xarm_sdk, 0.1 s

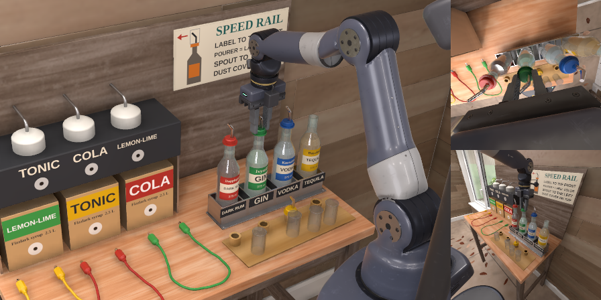R 534 -155 251, 0 0 -100, -27 -96 0, 27. Base. Camera -289 1112 1125, 50 -68 -53, -79 -61 5
arm.set_servo_cartesian([534.1, -154.5, 251.0, 179.8, -0.3, -15.9])
arm.set_gripper_position(210)
base.move(0.0, 0.0, 0.0)

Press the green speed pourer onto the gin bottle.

arm.set_servo_cartesian([533.2, -154.1, 240.9, 179.8, -0.3, -15.9])
arm.set_gripper_position(7)
base.move(-0.2, 0.0, 0.0)
